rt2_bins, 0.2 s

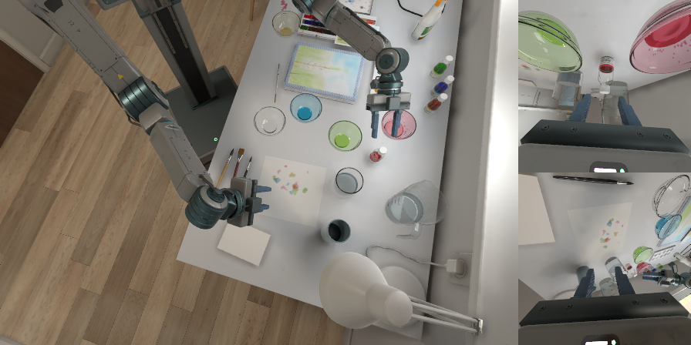R 745 14 195, 4 59 -81, -76 54 36, 37. L 724 442 118, 73 -34 -60, 42 91 0, 50. Camera 868 -22 887, -27 8 -96, 45 89 -6

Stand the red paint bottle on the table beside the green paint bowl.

1 128 128 128 128 128 128 168 128 128 128 128 128 128 139
